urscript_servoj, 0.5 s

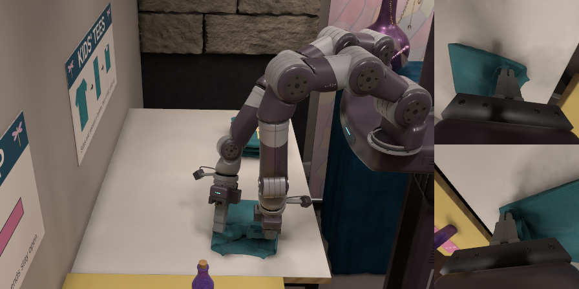R joints -37 76 16 49 32 26 -151, 490 197 53, 9 35 -93, -31 -88 -36, 2. L joints 18 56 23 105 76 19 -95, 350 212 55, -4 -34 -94, 0 94 -34, 2. Torso joints 827. Base. Camera 435 1358 967, 5 -87 -49, -100 -6 2
servoj([-0.6438, 1.3256, 0.2751, 0.8514, 0.5505, 0.4550, -2.6375]) # right
rq_move(249) # right
servoj([0.3205, 0.9716, 0.3959, 1.8378, 1.3253, 0.3264, -1.6589]) # left
rq_move(249) # left
set_torso([0.827])
set_base([0.000, 0.000, 0.0000])

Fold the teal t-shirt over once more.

servoj([-0.6477, 1.3891, 0.2798, 0.7877, 0.6006, 0.4345, -2.6902]) # right
rq_move(245) # right
servoj([0.3418, 1.0272, 0.4139, 1.7711, 1.3297, 0.3327, -1.6874]) # left
set_base([0.000, 0.000, -0.0002])
